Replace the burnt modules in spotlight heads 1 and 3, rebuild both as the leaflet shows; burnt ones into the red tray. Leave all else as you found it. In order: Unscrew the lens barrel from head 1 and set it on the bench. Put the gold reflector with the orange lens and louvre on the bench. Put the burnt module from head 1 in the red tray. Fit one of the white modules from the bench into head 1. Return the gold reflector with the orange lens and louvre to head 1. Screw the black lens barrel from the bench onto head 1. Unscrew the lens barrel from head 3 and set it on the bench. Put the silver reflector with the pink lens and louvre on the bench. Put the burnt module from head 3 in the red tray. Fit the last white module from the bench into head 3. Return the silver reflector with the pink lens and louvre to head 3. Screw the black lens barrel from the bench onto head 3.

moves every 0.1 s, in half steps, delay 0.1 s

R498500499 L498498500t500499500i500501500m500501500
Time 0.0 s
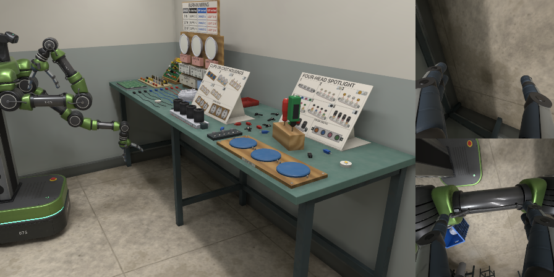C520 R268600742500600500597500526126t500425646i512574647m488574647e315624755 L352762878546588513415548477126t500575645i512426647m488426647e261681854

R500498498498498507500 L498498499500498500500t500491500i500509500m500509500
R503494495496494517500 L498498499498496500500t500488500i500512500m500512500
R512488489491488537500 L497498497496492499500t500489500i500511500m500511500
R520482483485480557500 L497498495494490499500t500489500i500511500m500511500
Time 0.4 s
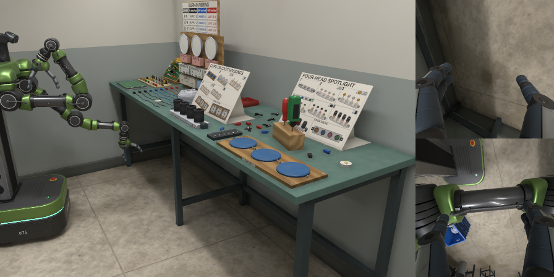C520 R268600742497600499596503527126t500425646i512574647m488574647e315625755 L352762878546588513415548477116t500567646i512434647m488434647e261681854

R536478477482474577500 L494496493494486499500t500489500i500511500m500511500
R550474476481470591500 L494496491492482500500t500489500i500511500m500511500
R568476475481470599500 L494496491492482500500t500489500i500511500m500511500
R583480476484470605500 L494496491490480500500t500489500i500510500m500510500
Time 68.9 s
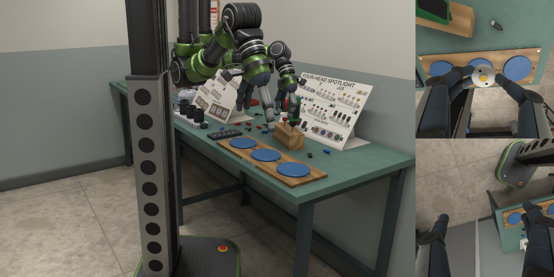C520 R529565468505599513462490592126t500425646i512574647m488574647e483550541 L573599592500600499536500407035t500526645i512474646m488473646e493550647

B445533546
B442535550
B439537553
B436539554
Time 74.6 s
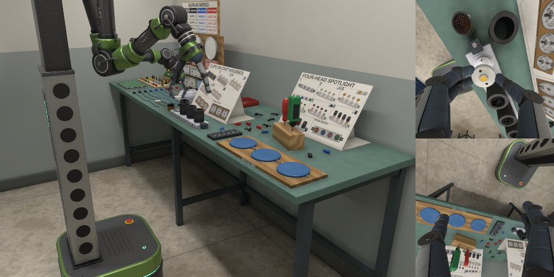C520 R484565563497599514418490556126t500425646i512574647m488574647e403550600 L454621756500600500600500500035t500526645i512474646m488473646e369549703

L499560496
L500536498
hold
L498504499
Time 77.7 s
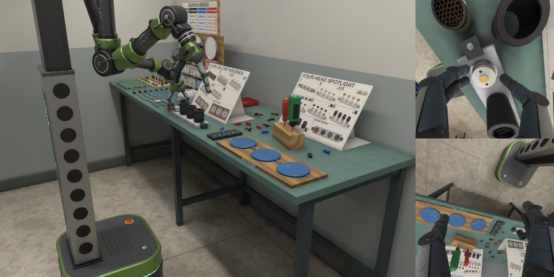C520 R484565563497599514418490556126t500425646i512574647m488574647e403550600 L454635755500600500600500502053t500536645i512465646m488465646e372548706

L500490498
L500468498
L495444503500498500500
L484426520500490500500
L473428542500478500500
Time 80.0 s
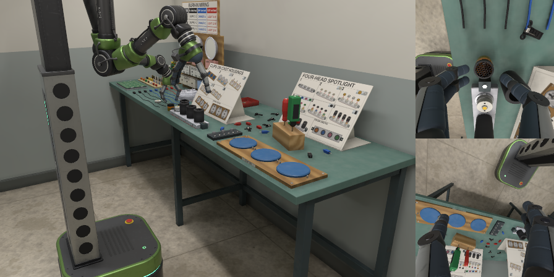C520 R484565563497599514418490556126t500425646i512574647m488574647e403550600 L440630777500600500591500542054t500536645i512465646m488465646e370548708

L498552500
L498544499
L498536499
L498522499
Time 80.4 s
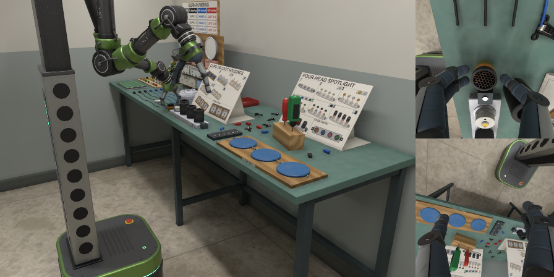C520 R484565563497599514418490556126t500425646i512574647m488574647e403550600 L440640777500600499591500542054t500536645i512465646m488465646e373547711

L498512499
hold
hold
hold
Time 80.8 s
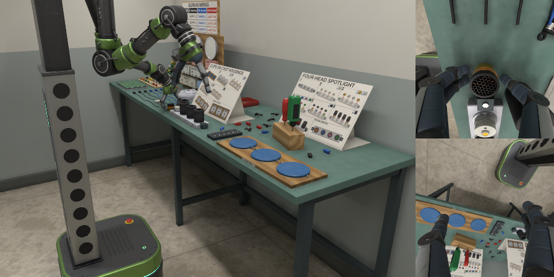C520 R484565563497599514418490557126t500425646i512574647m488574647e403550600 L440643777500600499591500542054t500536645i512465646m488465646e374547713

Lt500496500i500504500m500504500
Lt500488500i500511500m500512500
Lt500492501i500508501m500507501
Lt500497500i500502500m500502500
Lt500494498i500504499m500504499
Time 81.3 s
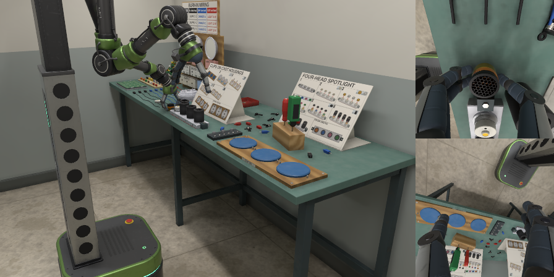C520 R484565563497599514418490556126t500425646i512574647m488574647e403550600 L440643777500600500591500542041t500530645i512471646m488472646e374547713

Lt500492497i500506498m500506498
L498496499
L498480500t500493499i500507499m500506499
L500458498
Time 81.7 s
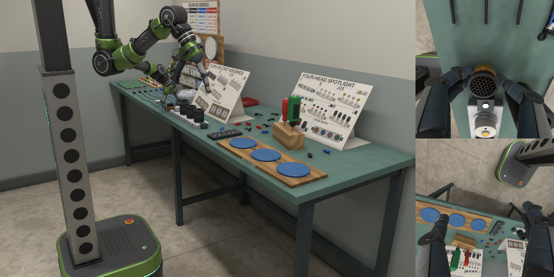C520 R484565563497599514418490556126t500425646i512574647m488574647e403550600 L440643777500600499591500542036t500526644i512473646m488474646e374547713

L503434495500500502500m500506499
L507418486500502502500
L520426464500504502500
L535444440
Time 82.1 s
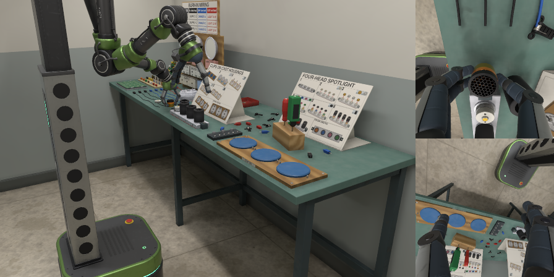C520 R484565563497599514418490556126t500425646i512574647m488574647e403550600 L440637777500600500591500542035t500526645i512473646m488474646e371548709

L547462421498504500500
L551472414498504500500
L551482414498506500500
L548492418
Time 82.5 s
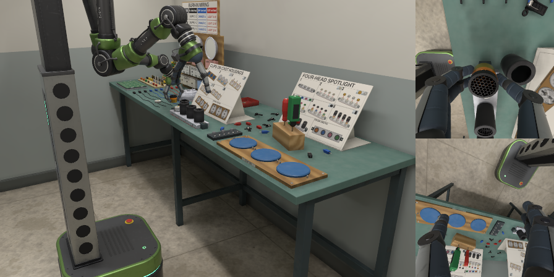C520 R484565563497599514418490557126t500425646i512574647m488574647e403550600 L446628768499600500591501540035t500526645i512473646m488474646e369549704

L537508440498504500500
L522522464
L508522484
L501514494500500500500
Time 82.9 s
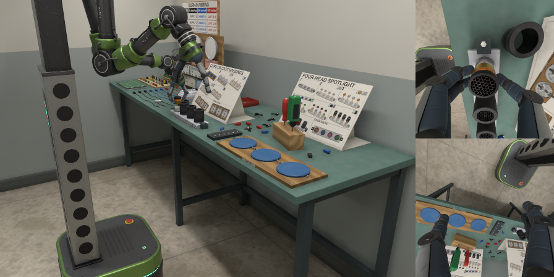C520 R484566563497599514418490556126t500425646i512574647m488574647e403550600 L454628755498600499593502538035t500526645i512473646m488474646e369549702

hold
hold
hold
hold
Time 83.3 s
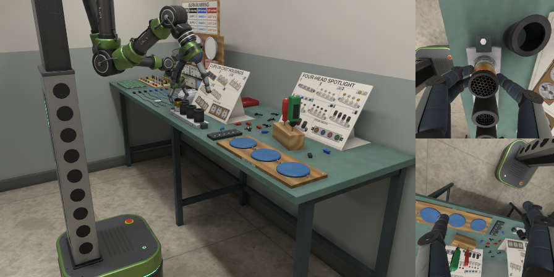C520 R484565563497599514418490556126t500425646i512574647m488574647e403550600 L454630755498600499593502538035t500526645i512473646m488474646e370549702

L500502500
L500506500
L500508500
L498510500
L498510500
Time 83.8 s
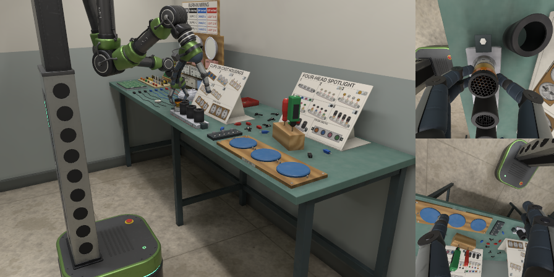C520 R484566563497599514418490556126t500425646i512574647m488574647e403550600 L454631755498600499593502538035t500526645i512473646m488474646e370549703

L498512500
L498510500
hold
L498498499
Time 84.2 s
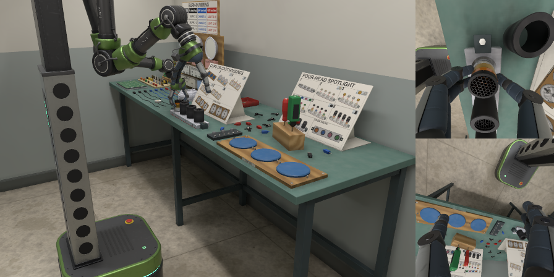C520 R484565563497599514418490556126t500425646i512574647m488574647e403550600 L454632755498600499593502538035t500526645i512473646m488474646e371549703

hold
hold
hold
hold
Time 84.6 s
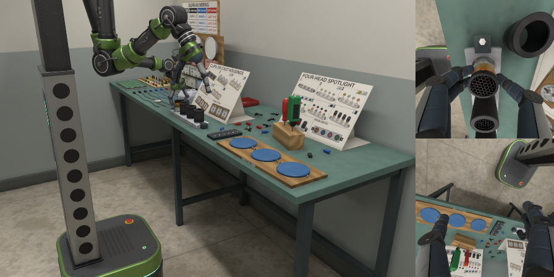C520 R484566563497599514418490556126t500425646i512574647m488574647e403550600 L454632755498600499593502538035t500526645i512473646m488474646e371549703

hold
Lt500496499i500504499m500503499
Lt500499500i500501500m500501500
Lt500501500i500499500m500499500
Lt500502500i500497500m500497500
Lt500504500i500496500m500496500
Lt500507500i500494500m500494500
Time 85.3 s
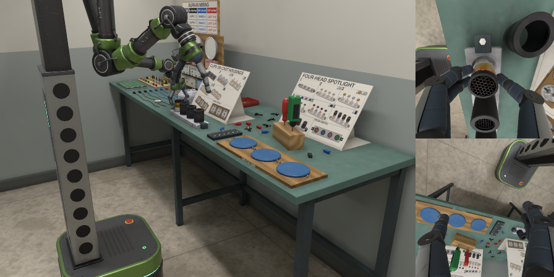C520 R484566563497599514418490556126t500425646i512574647m488574647e403550600 L454632755498600499593502538040t500528645i512471646m488472646e371549703

Lt500508500i500494500m500493500
Li500495500
hold
hold
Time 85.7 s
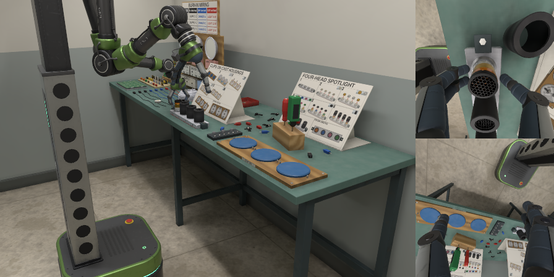C520 R484565563497599514418490556126t500425646i512574647m488574647e403550600 L454632755498600499593502538053t500536645i512466646m488466646e371549703

L498490500
L498468500
L498444500
L498422499
L500418510500504500500
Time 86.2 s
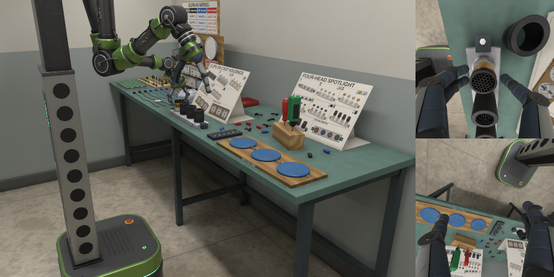C520 R484566563497599514418490556126t500425646i512574647m488574647e403550600 L454628755498600499593502538055t500537645i512464646m488465646e370549702

L511428538500516498500
L521456571500526500500
L532492599500536500500
L534518605500538500500
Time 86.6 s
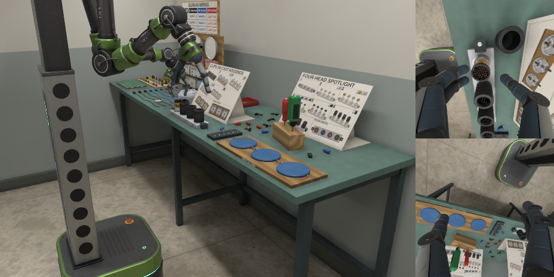C520 R484565563497599514418490556126t500425646i512574647m488574647e403550600 L455617759499600499595501532055t500537645i512464646m488465646e371548704

L530528589500534498500
L520522565500524498500
L508512535501514498500
hold
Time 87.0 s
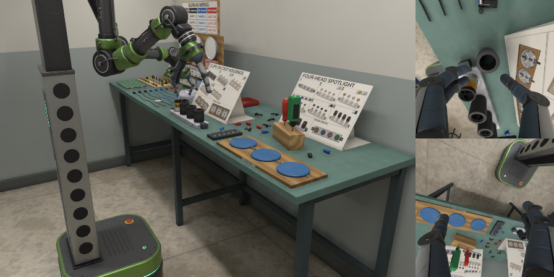C520 R484566564497599514418490556126t500425646i512574647m488574647e403550600 L460620773498600499599502515055t500537645i512464646m488465646e381544716

hold
hold
hold
hold
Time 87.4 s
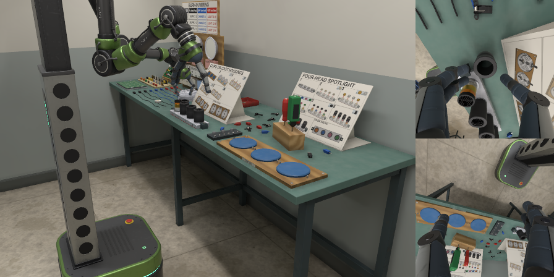C520 R484565563497599514418490557126t500425646i512574647m488574647e403550600 L461621776499600500599501511055t500537645i512464646m488465646e383543717

hold
hold
hold
L500514498t500503500i500497500m500497500
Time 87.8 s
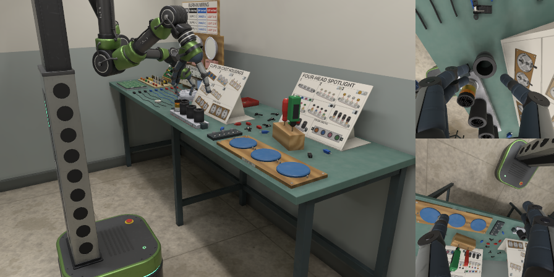C520 R484565563497599514418490556126t500425646i512574647m488574647e403550600 L461621776499600500599501511055t500537645i512464646m488465646e383543717

L500530500500500502500t500505500i500495500m500494500
L500548500
L500554500
L498552499
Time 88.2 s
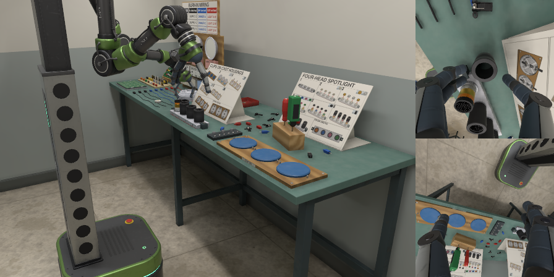C520 R484565563497599514418490557126t500425646i512574647m488574647e403550600 L461626776498600500599502511064t500541645i512460646m488460646e384543719

L498540499500500500500
hold
L498510499
hold
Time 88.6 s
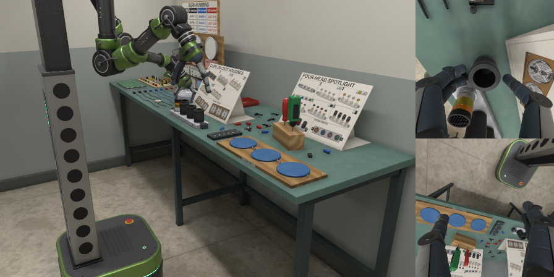C520 R484565563497599514418490556126t500425646i512574647m488574647e403550600 L461632776498600500599502511065t500541645i512460646m488459646e387541721

hold
hold
Lt500496500i500504500m500504500
Lt500488500i500512500m500512500
Lt500488500i500512500m500512500
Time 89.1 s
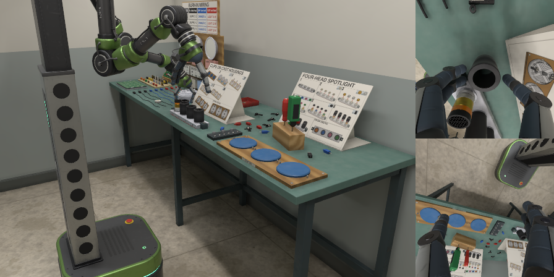C520 R484565563497599514418490557126t500425646i512574647m488574647e403550600 L461633776498600500599502511064t500541645i512460646m488459646e387541721

Lt500499500i500501500m500501500
Lt500495499i500503499m500502499
Lt500489497i500508498m500507498
L498494500t500485496i500512498m500511498
L498474500500498500500t500486497
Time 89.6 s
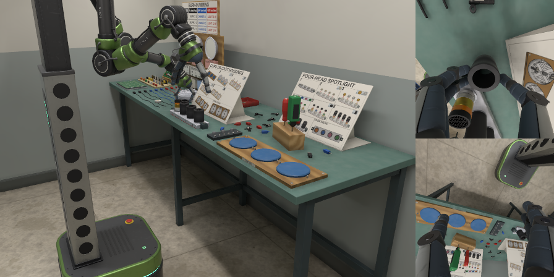C520 R484565563497599514418490556126t500425646i512574647m488574647e403550600 L461633776498600500599502511048t500533645i512467646m488467646e387541721

L498446499500496500500t500486497i500513498m500512498
L497410495500488500500
L495384487500482502500
L484384459499474502500
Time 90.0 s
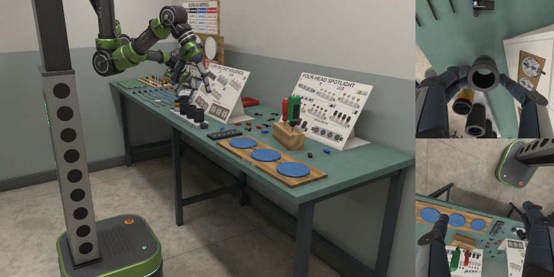C520 R484565563497599514418490556126t500425646i512574647m488574647e403550600 L461626776498600500599502513048t500532644i512467646m488467646e384543719

L473402424499470502500
L462430396499468502500
L460454386499470502500
L468486409499478502500
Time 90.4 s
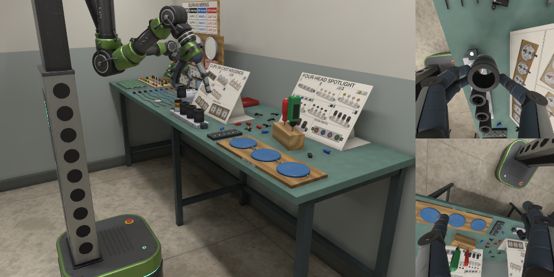C520 R484565563497599514418490557126t500425646i512574647m488574647e403550600 L458609765497600499595503530047t500532645i512467646m488467646e376547709

L479512439499486502500
L489522472
L496516491500496500500
hold
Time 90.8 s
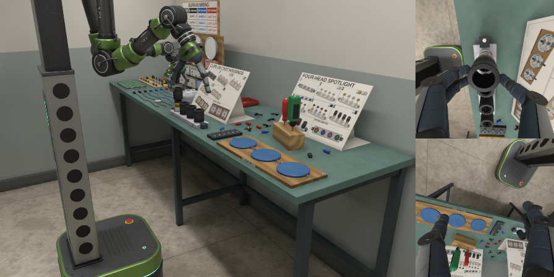C520 R484566563497599514418490556126t500425646i512574647m488574647e403550600 L454610755496600498593504537047t500532645i512467646m488467646e368549701

hold
hold
hold
L498500499
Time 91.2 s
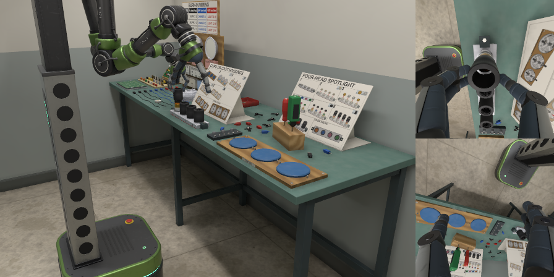C520 R484565563497599514418490556126t500425646i512574647m488574647e403550600 L454610755496600498592504538047t500532645i512467646m488467646e368549701

L496506499500502500500
L496510499
L496514499
L498514499
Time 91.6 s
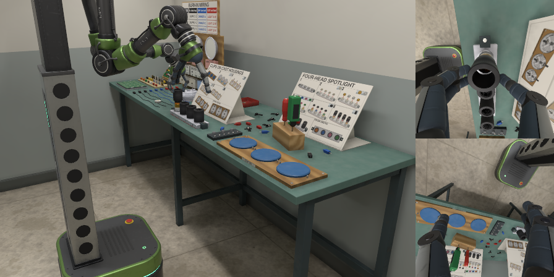C520 R484566563497599514418490556126t500425646i512574647m488574647e403550600 L454611755496600498593504537047t500532645i512467646m488467646e368549701

L498514499
L498512499
L498514499
L498514499
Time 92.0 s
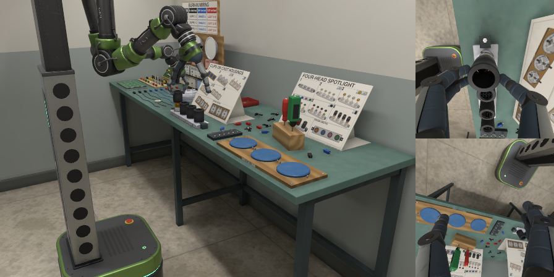C520 R484565563497599514418490556126t500425646i512574647m488574647e403550600 L454614755496600498593504537047t500532645i512467646m488467646e368549701

L498514500
L498514499
L498514499
L498514499
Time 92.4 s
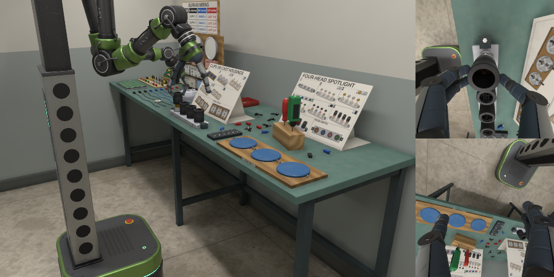C520 R484565563497599514418490556126t500425646i512574647m488574647e403550600 L454617754496600498593504537047t500532645i512467646m488467646e368549701

L498512500
L498512500
L498514500
L498514499
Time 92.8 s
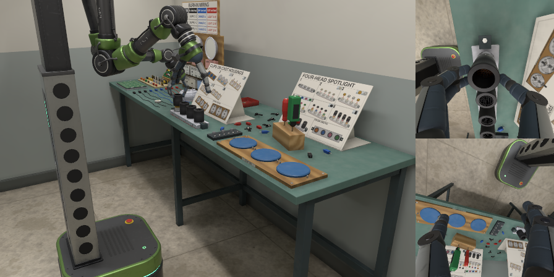C520 R484565563497599514418490556126t500425646i512574647m488574647e403550600 L454619754496600498593504537047t500532645i512467646m488467646e368549701

L498514499
L498514499
L498514499
L498512500
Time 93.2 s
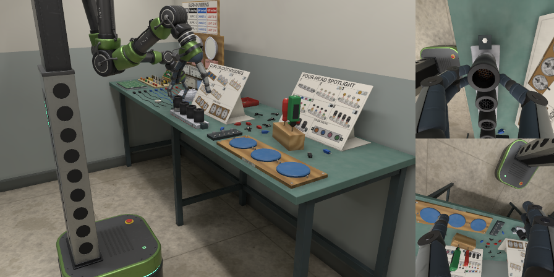C520 R484565563497599514418490556126t500425646i512574647m488574647e403550600 L454621754496600498593504537047t500532645i512467646m488467646e369549701

L498512500
L498514500
L498514500
L498514500
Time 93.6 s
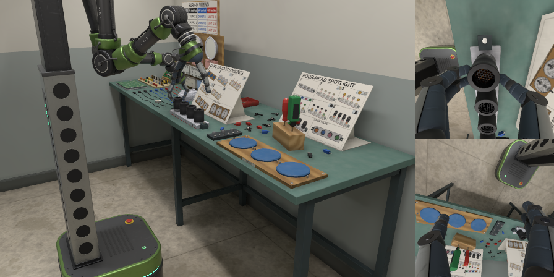C520 R484565563497599514418490556126t500425646i512574647m488574647e403550600 L454624754496600498593504537047t500532645i512467646m488467646e369549702

L500514500
L498512499
L498498499
hold
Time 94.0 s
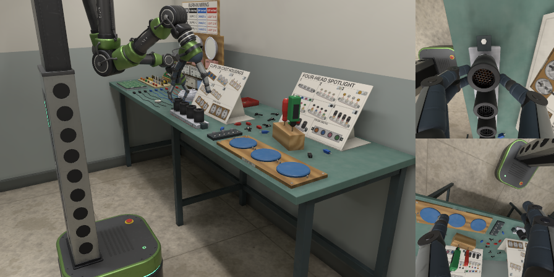C520 R484565563497599514418490556126t500425646i512574647m488574647e403550600 L454625755497600499593504537047t500532645i512467646m488468646e370549702

L498498499500500500500
hold
hold
hold
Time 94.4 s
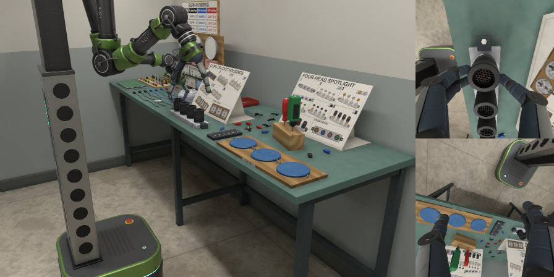C520 R484566563497599514418490556126t500425646i512574647m488574647e403550600 L454625755496600499593504537047t500532645i512467647m488468646e369549702

L497500497500508500500
L497500497500518500500
L497502497500538500500
L497500497500556500500
L497500497500580500500
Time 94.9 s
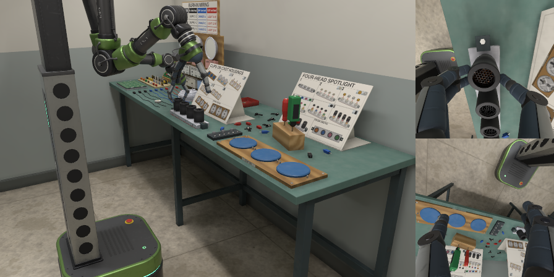C520 R484565563497599514418490557126t500425646i512574647m488574647e403550600 L454625755496600499595504532047t500532645i512467646m488468646e370549702

L497502497500598498500
L497502497500610498500
L497500497498616499500
L497500497498618500500i500513497
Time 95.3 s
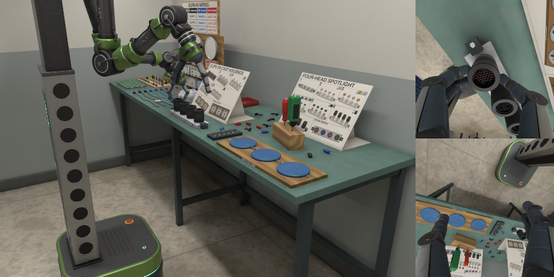C520 R484565563497599514418490556126t500425646i512574647m488574647e403550600 L454625754496600501598504482047t500532645i512467646m488468646e372548705

L499500496498618500500
L499500496498618500500
L499500496498610499500
L497500497498580499500
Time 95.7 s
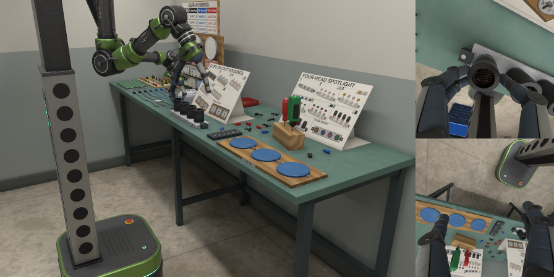C520 R484565563497599514418490556126t500425646i512574647m488574647e403550600 L453625754497600504567504426047t500532645i512467646m488468646e379546712

L499500496498546500500
hold
hold
hold
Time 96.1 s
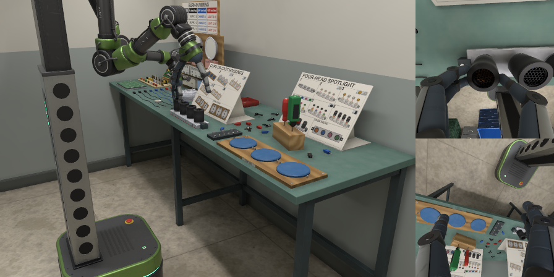C520 R484565563497599514418490556126t500425646i512574647m488574647e403550600 L453625754499600503538504407047t500531644i512467646m488467646e384544716

hold
L500498498502500501500t500494499i500508499m500506499
L498492500507500502500t500501500i500501500m500501500
L496486499518500506500t500502500i500499500m500499500
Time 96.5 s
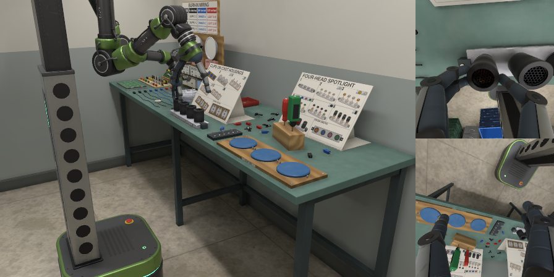C520 R484565563497599514418490556126t500425646i512574647m488574647e403550600 L453625754498600503537504407048t500531645i512466646m488467646e384543716

L490480500525498510500t500503500i500498500m500498500
L480480501530498511500t500503500i500496500m500496500
L464482505527498510500m500497500
L448490515518490506500t500501500i500498500
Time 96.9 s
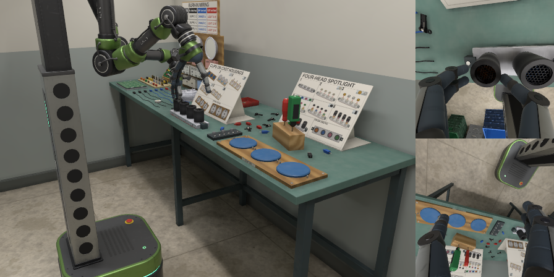C520 R484566563497599514418490557126t500425646i512574647m488574647e403550600 L452623754494599514537515408054t500536645i512464647m488464646e382545712

L437494530509482504500
L440498550502474501500
L457500568502470501500t500495500
L490500577502468500500t500494499
